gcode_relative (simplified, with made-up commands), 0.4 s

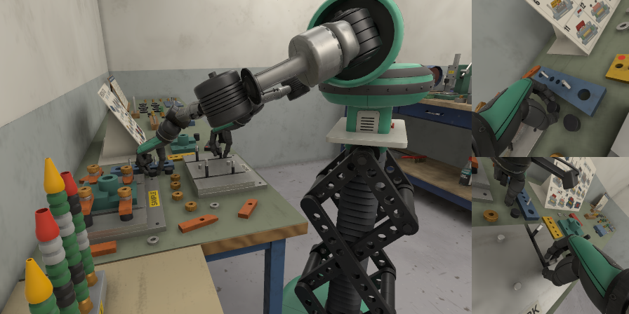R 435 66 51, 7 -1 -100, 99 -12 7, 19, tips 15 30 124, 24 64 125, 6 64 125, -10 42 63, -21 39 58. L 600 239 17, 5 1 -100, -96 -29 -5, 21, tips 15 -28 124, 23 -64 125, 6 -64 125, -10 -43 56, -22 -42 51. Base. Camera -64 906 381, 44 -84 -33, -89 -46 -1

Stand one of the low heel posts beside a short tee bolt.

T1 G91 G1 X1.5 Y-6.8 Z44.7 A0.0 B0.0 C0.5 S22.4
T1 M100 (thumb) -0.1 -3.5 0.0
T1 M100 (index) 0.0 3.4 0.0
T1 M100 (middle) 0.0 3.8 0.0
T1 M100 (ring) -0.4 -1.1 1.7
T2 G91 G1 X-1.1 Y-0.8 Z39.9 A0.0 B0.0 C-0.5 S6.0
